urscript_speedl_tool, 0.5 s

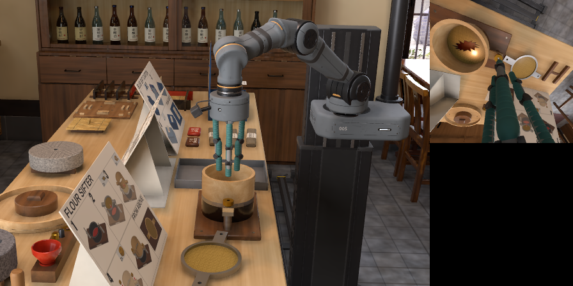R 47 575 1481, 1 100 0, 87 -1 -50, 38. Base. Camera 772, 1 32 95, 100 -2 0

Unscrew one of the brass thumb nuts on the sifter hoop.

speedl(in_tool([-0.001, -0.002, 0.000, 0.00, 0.00, 0.05]), a=5)
rq_move(179)
set_base([0.000, 0.000, 0.000])
